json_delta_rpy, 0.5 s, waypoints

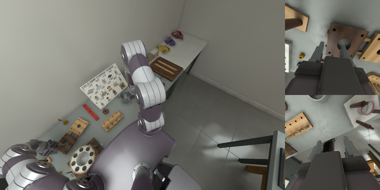R 309 -306 240, 0 1 -100, -24 -97 -1, 70. L 526 369 62, 0 0 -100, 33 -94 0, 55. Base. Head -48 58. Camera -11 -51 962, 36 -39 -85, -74 -67 0

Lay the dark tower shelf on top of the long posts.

{"right": {"position": {"x": 0.1, "y": 0.1, "z": 0.0}}, "left": {"position": {"x": 0.4, "y": 0.0, "z": -40.0}, "rotation": {"roll": 0.0, "pitch": -0.3, "yaw": -0.4}}, "base": {"forward": 0.0, "left": -0.1, "turn_left": 0.0}}
